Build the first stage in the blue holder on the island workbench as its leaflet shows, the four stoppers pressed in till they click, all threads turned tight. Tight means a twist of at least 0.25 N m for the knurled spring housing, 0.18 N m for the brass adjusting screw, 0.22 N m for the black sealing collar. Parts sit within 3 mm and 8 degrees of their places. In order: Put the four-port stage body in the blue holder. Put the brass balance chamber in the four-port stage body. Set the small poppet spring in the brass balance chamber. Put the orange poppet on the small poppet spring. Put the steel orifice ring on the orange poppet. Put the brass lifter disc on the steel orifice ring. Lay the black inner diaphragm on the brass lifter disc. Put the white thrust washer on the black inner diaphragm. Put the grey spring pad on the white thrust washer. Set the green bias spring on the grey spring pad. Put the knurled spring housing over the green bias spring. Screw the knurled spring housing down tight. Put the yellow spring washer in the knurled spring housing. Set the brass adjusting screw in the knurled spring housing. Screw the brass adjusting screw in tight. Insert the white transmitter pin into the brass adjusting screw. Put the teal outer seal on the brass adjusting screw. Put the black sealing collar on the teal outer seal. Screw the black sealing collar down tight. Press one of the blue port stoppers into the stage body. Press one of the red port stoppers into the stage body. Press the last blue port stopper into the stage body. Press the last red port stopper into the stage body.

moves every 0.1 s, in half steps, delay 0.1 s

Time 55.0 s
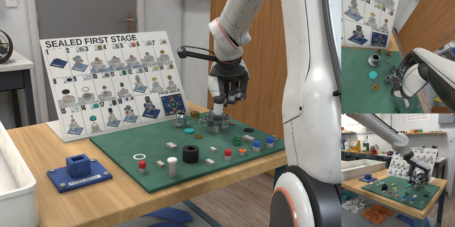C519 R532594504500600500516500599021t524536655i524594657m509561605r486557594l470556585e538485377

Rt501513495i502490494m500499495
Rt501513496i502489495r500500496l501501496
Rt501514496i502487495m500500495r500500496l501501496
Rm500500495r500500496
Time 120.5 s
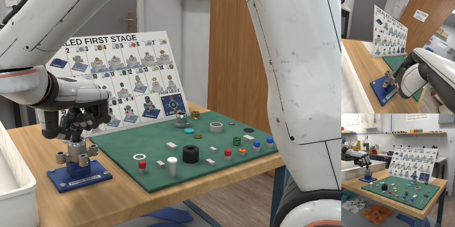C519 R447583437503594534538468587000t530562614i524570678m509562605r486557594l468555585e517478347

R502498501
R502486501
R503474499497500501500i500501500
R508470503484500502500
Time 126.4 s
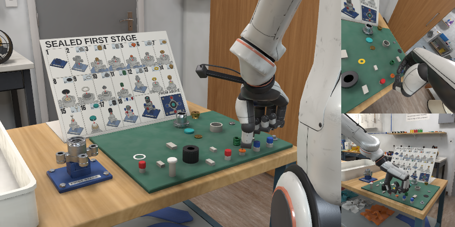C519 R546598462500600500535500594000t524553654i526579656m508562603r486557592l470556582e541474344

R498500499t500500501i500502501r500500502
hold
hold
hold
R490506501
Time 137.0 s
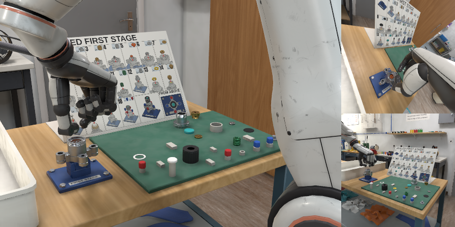C519 R450578438500600500538500592000t525552653i525585655m509561602r486558591l470556582e521477349

Rt500496501i500500501m500500504r500499503l500499503
Rt500500499i500498499m500500501l501500500
Rt500504499i500494498m500500496r500500497l501501497
Rt500500501i500500501m500501500r500500501l501500500
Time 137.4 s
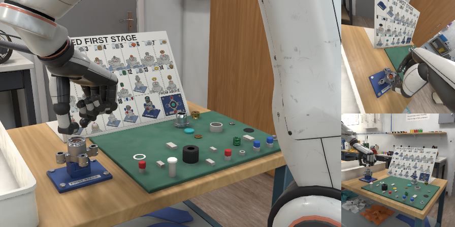C519 R450579438500600500538500592003t525549653i525585656m509561605r486557593l470555584e521477349

Rl500500501
hold
hold
R512490508t500495500i499504499
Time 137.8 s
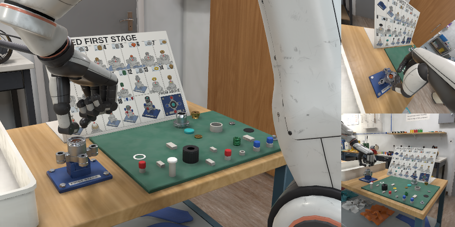C519 R450579438500600500538500592003t525549655i526585657m509562605r486557594l470555584e521477349

R527482518t500495500
R548488537500498500500
R565502551500496500500i500501500
R578512560500496500500
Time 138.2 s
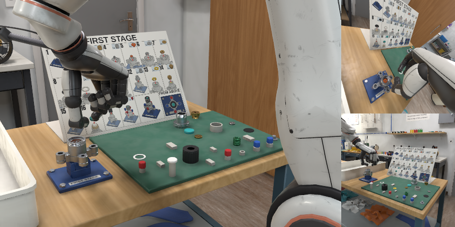C519 R457577443500600500537500593010t524544655i525589656m509562605r486557594l470555584e524477349

R581514562502496501500
R583516563502496501500
R580514561502496501500
R581516562503496499500
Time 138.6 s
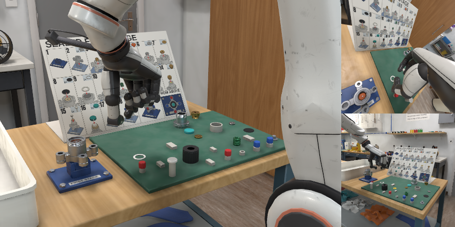C519 R473581457500600499534501594010t524544655i525589656m509562605r486557594l470555584e528476350

R581516562503496499500
R583516563503496499500
R578516562503496499500
R580516564503496499500
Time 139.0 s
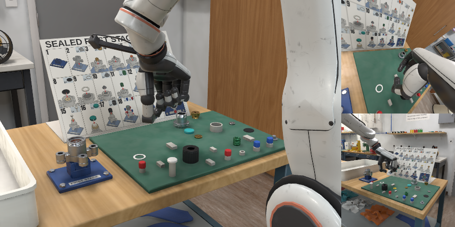C519 R491584471499600499530501595010t524544655i525589656m509562605r486557594l470555584e530477354

R580516564503496499500
R580516561
R581516562504496498500
R581516562
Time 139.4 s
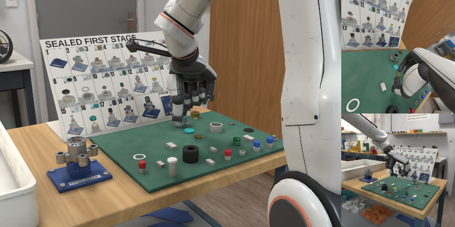C519 R508589485500600498527502596010t524544655i525589656m509562605r486557594l470555584e532479362

R578516562503496499500
R578516562503496499500
R581514562503496499500
R583514563503496499500
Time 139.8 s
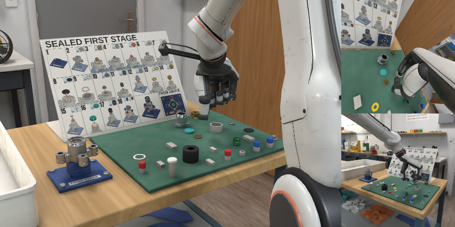C519 R525593498500600499523501597010t524544655i525589656m509562605r486557594l470555584e535482372

R580516564503496499500
R577518561
R571520555504498501500
R553522540
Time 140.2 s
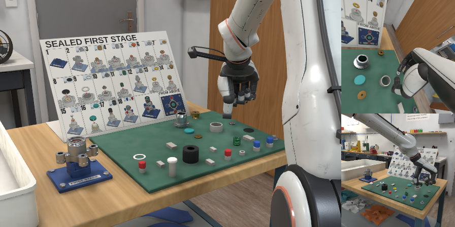C519 R542597512500600498521502598010t524544655i525589656m509562605r486557594l470555584e540488383

R532524524504498498500
R513514509
hold
hold
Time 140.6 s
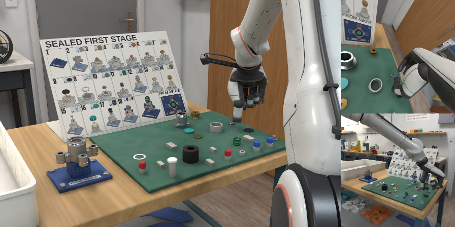C519 R548601517500600499519501598010t524544655i525589656m509562605r486557594l470555584e543493389

hold
hold
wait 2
R497496498
hold
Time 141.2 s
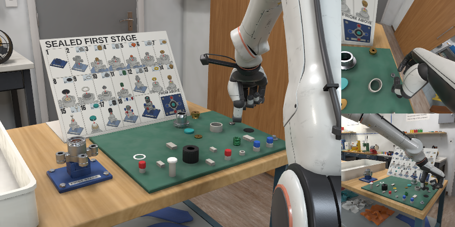C519 R548601517500600500519500598010t524544655i525589656m509562605r486557594l470555584e543492389

R498496496
hold
R499498497
R498500499
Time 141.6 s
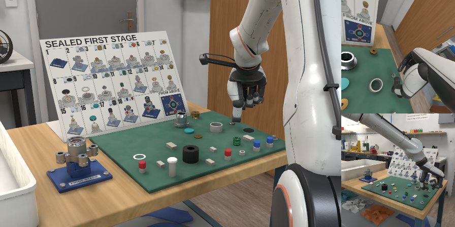C519 R547601516500600500519500598010t524544655i525589656m509562605r486557594l470555584e543492389

R492508497
R485516497
R486520496
R494516498
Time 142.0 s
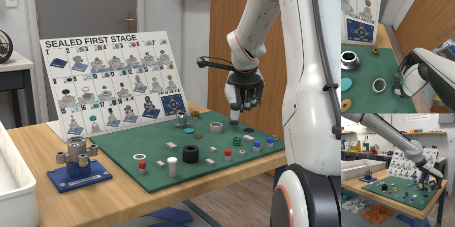C519 R545604516500600500519500598010t524544655i525589656m509562605r486557594l470555584e542493389

R499508497
hold
hold
hold
hold
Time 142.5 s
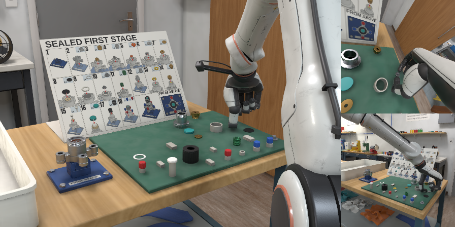C519 R545605516500600500519500598010t524544655i525589656m509562605r486557594l470555584e542493390

Ri499501501
Rt500504500i500498501
Rt500506500i500496501
R499500497t500505500i501495500
Rt500503500i501494500
Rt500502500i501495500
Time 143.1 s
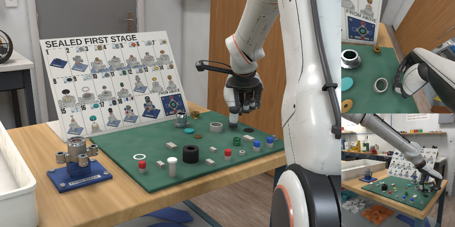C519 R545605516500600500519500598003t525549655i525586657m509562605r486557594l470555584e542493390

R499500497t500502500i500498500
Rt500498499i500499499
Rt500501498i500497498m500500498r500501497l500500498
Ri500496498m500499495r500500496l501500496
Rt500503499r500500496l501501496
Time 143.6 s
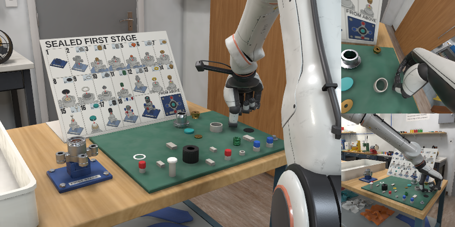C519 R545605516500600500519500598002t524549654i526583656m509562605r486557594l470556584e542493390

Rm500500495r500500496l501501496
Rm500500495r500500496l501501496
Rr499500496l500501497
R499494497m500500496r499501496l500501497
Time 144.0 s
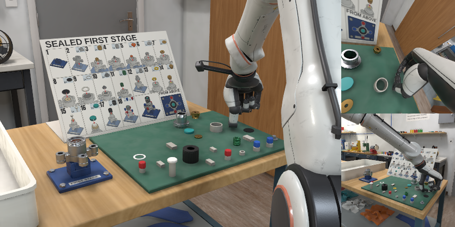C519 R545605516500600500519500598002t524549654i526583656m509562598r486557588l470557579e542493390

R498478496m500501496r500501496l500501497
R493458493
R476442479500502500500i501497499m500501498r500502498l500501498
R456438461499504502500
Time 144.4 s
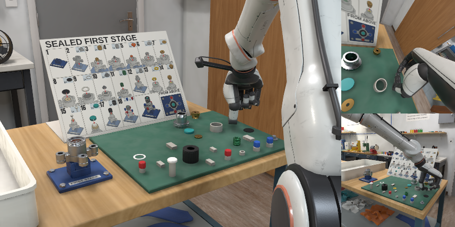C519 R544601516500600500519500598002t524549654i526583656m509563593r486558583l470558575e542492388

R438448446500504500500
R426466438500504500500
R418478433498504499500
R417484430497504501500
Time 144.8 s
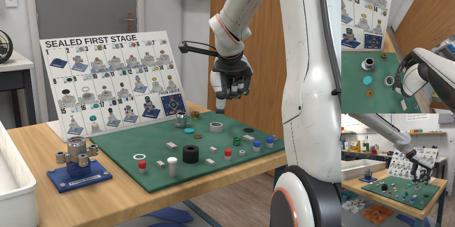C519 R532591506500600501522499597002t524549654i526583656m509563592r486559582l469559574e538485377

R417486430497504501500
R417486430497504501500
R418486433497504501500
R419488431497504501500
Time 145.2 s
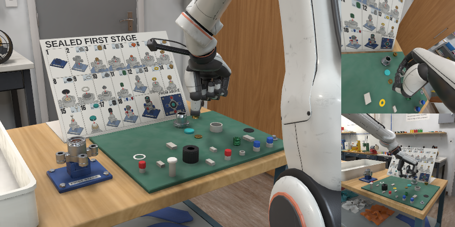C519 R514588491500600501526499597002t524549654i526583656m509563592r486559582l469559574e534480366

R419488431497504501500
R418486433497504501500
R418486433497504501500
R420488432497506501500
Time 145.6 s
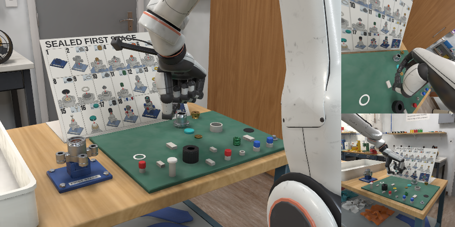C519 R497585477500600501529499596002t524549654i526583656m509563592r486559582l469559574e531477357

R419488434
R418486433496504502500
R418488433496504502500
R418488433497504501500
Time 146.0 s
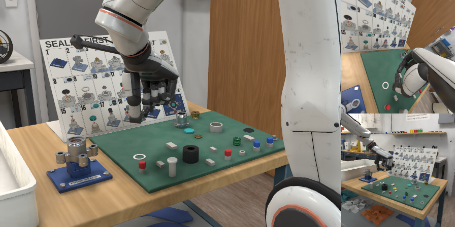C519 R479582463500600501533499594002t524549654i526583656m509563592r486559582l469559574e529476352

R418486433497504501500
R418486433497504501500
R419490434497504501500
R426496438497504501500
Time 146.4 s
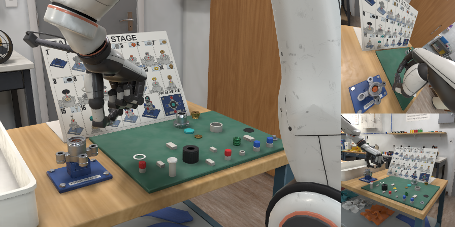C519 R462579448501600501536499593002t524549654i526583656m509563592r486559582l469559574e525477350

R445504453
R467512470
R486512486498500503500t501503500i500496499r499501499
hold
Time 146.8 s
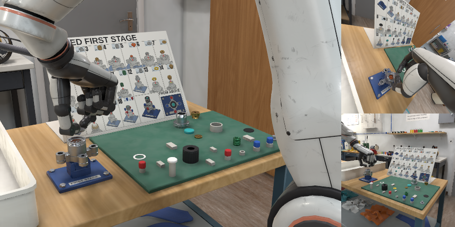C519 R449580438501600501538499592002t524549654i526583656m509563592r486559582l469559574e520478350

hold
Rt501505498
hold
hold
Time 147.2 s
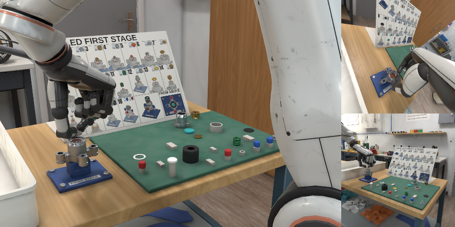C519 R448581438500600500538500592002t525549655i526582657m509563592r485560581l469559574e520478350

hold
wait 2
R504498501
hold
hold
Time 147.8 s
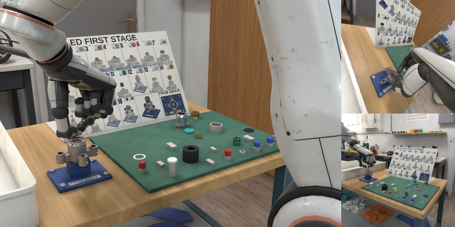C519 R449581438500600500538500592002t525549655i526582657m509563592r485560581l469559574e520478350

R503500499
hold
R502500501
R495504504
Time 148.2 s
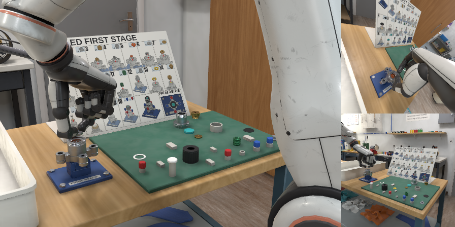C519 R449581438500600500538500592002t525549655i526582657m509563592r485560581l469559574e520478350

R491510506
R495512504
R499508502
R503506499500500500500
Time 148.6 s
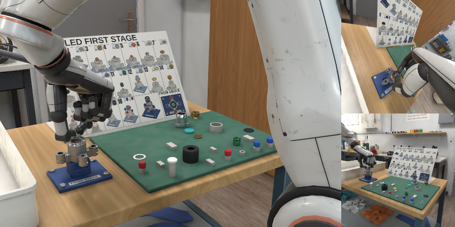C519 R447583439500600500538500592002t525549655i526582657m509563592r485560581l469559574e518479351

R503506499
R503504499
hold
hold
Rt500502499i500498499
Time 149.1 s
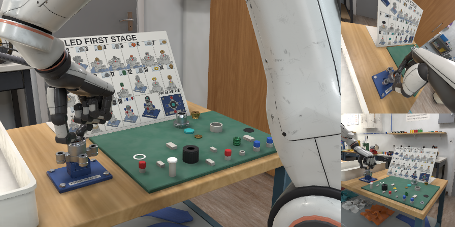C519 R447584439500600500538500592002t525549655i526582657m509563592r485560581l469559574e518479351

Rt500499500i500499500
Ri500501500
Rt500498500i500502500
Rt500497500i499504500
Rt500497500i499504500
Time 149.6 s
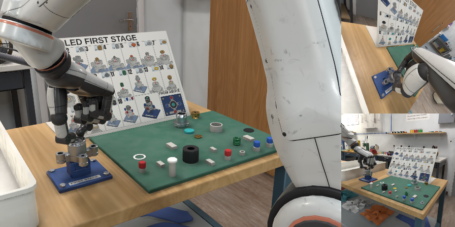C519 R447584439500600500538500592003t525548655i526583657m509563592r485560581l469559574e518479351

Rt500495500i499508500m500499505r500498503l500499502
Ri499508500m500499508r501496505l500500505
Ri499507500m500499510r500498509l501498507
Rm499500508l500500505
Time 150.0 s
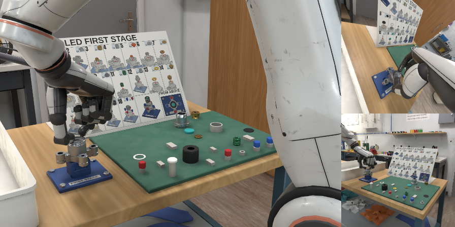C519 R447584439500600500538500592012t524543655i525590656m509562597r486558584l469558576e518479351

R501492498i500499500r500501505l500500502
R503480499i500497500r500500503l500500502
R507470497m500500501r500500503
R513472495m500500501
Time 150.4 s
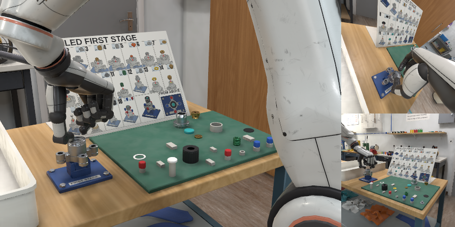C519 R447583439500600500538500592014t524542655i524593657m509562604r486557592l469558581e518479351

R514480493l501499501
R509490497i500499500l501499501
hold
Rl501499501
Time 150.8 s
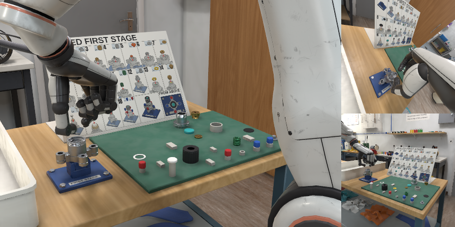C519 R449578438500600500538500592013t524542655i524591657m509561605r486557594l469556583e521477349

hold
hold
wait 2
R512490508
R525484517
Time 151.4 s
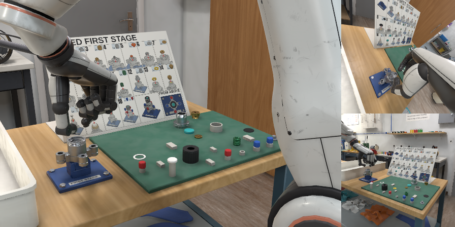C519 R449579438500600500538500592013t524542655i524591657m509561605r486557594l470556584e521478349

R546494531500498500500
R565508544
R577518554500498500500
R579520555502496501500
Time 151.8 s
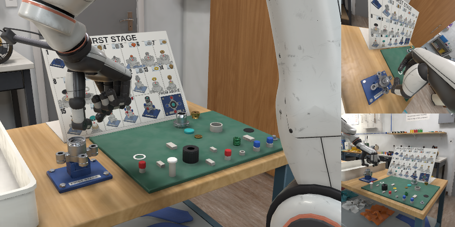C519 R458578444500600500537500593013t524542655i524591657m509561605r486557594l470556584e525477349

R580524556
R582522557503498499500
R579522555503496499500
R580524556
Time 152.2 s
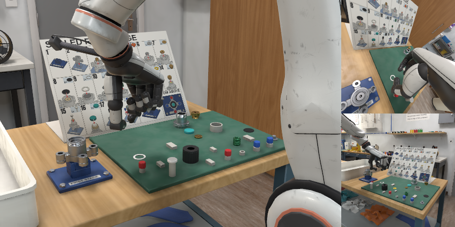C519 R475583457500600499535501594013t524542655i524591657m509561605r486557594l470556584e528476351

R579522555503498499500
R582522557503496499500
R580524556
R579524555503498499500
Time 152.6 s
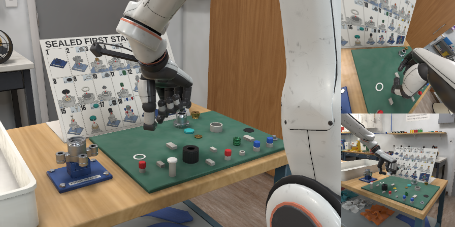C519 R492589469500600499532501595013t524542655i524591657m509561605r486557594l470556584e530477355

R580524556503498499500
R579522558503498499500
R574524555503498499500
R569526549504498498500
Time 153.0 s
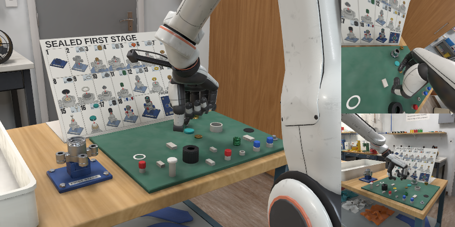C519 R509594482499600499530501595013t524542655i524591657m509561605r486557594l470556584e532479363

R550526533504498498500
R530524520
R515514510
hold
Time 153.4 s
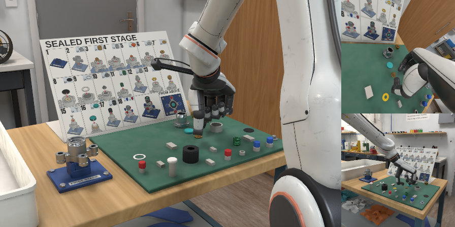C519 R520600490500600499528501596013t524542655i524591657m509561605r486557594l470556584e534482370

hold
R499498497
R499498497500500500500
hold
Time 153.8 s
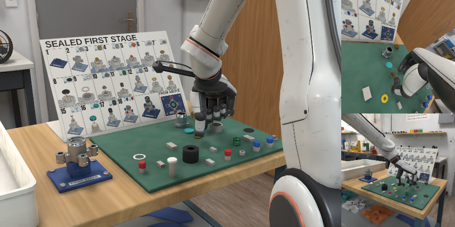C519 R520601490500600500528500596013t524542655i524591657m509561605r486557594l470556584e534482370

hold
hold
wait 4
R490508501
R482516502
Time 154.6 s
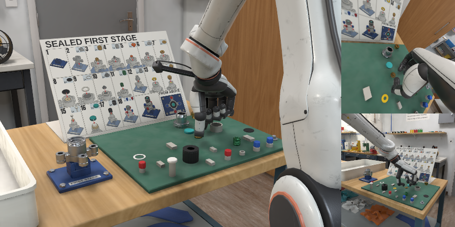C519 R520601490500600500528500596013t524542655i524591657m509561605r486557594l470556584e534482370

R486520503
R497518501
R501510498
hold
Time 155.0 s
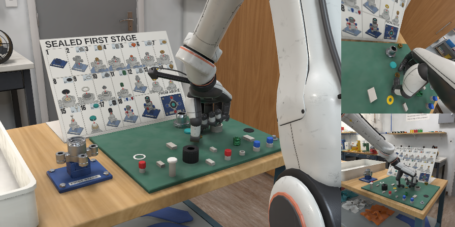C519 R518605491500600500528500596013t524542655i525591656m509561605r486557594l470556584e533483373

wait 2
Ri500499500
Rt500505499i501495500
hold
Rt500504500
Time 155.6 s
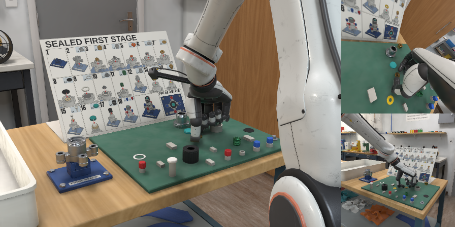C519 R518605491500600500528500596009t525545655i525589656m509561605r486557594l470556584e533483373

Rt500502500i500495500
Rt500502500
Rt500502500i500495500
Rt500498500i500499500
Rt500500499i500498499r500500499
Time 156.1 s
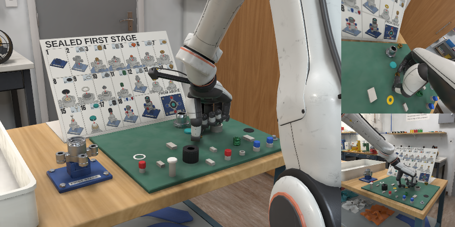C519 R518605491500600500528500596004t525548655i525585657m509561605r486557594l470556584e533483373

Rt500502498i500497498m500500496r500500496l500500497
Rm500500495l501500496
R501498498t500503499i500497499r500500496
Rm500500495r500500496l501501496
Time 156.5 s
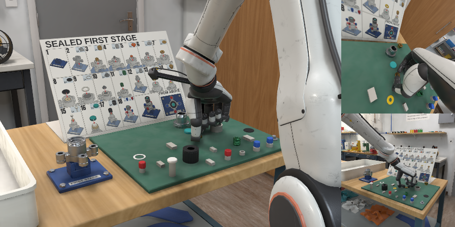C519 R518605491500600500528500596004t524547654i525584656m509562601r486557591l470556581e533483373

Rr500500496
Rm500500496r500501496l500501497
Rm500500496r500501496l500501497
hold
